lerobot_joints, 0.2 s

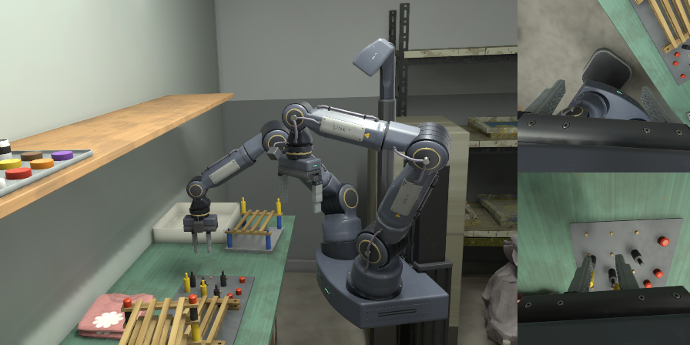R joints -30 51 -46 81 16 59 92, 549 -207 127, 0 0 -100, -97 23 0, 33. L joints -54 -12 -26 95 -23 104 54, 297 242 410, 0 0 -100, 50 -87 0, 110. Torso joints 566. Base. Camera 556 1429 793, -13 -96 -24, -99 14 -4
{"right_j1.pos": -30.1, "right_j2.pos": 50.7, "right_j3.pos": -46.4, "right_j4.pos": 80.9, "right_j5.pos": 16.3, "right_j6.pos": 58.8, "right_j7.pos": 91.7, "right_grip.pos": 30, "left_j1.pos": -53.9, "left_j2.pos": -11.8, "left_j3.pos": -26.4, "left_j4.pos": 95.5, "left_j5.pos": -23.4, "left_j6.pos": 103.8, "left_j7.pos": 54.4, "left_grip.pos": 100, "t1.pos": 565.7, "forward.pos": 0.0, "left.pos": 0.0, "turn_left.pos": 0.0}

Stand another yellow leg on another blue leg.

{"right_j1.pos": -29.8, "right_j2.pos": 57.3, "right_j3.pos": -44.4, "right_j4.pos": 71.0, "right_j5.pos": 18.0, "right_j6.pos": 62.6, "right_j7.pos": 96.5, "right_grip.pos": 30, "left_j1.pos": -53.9, "left_j2.pos": -11.8, "left_j3.pos": -26.5, "left_j4.pos": 95.5, "left_j5.pos": -23.4, "left_j6.pos": 103.8, "left_j7.pos": 54.3, "left_grip.pos": 100, "t1.pos": 565.7, "forward.pos": 0.0, "left.pos": 0.0, "turn_left.pos": 0.0}
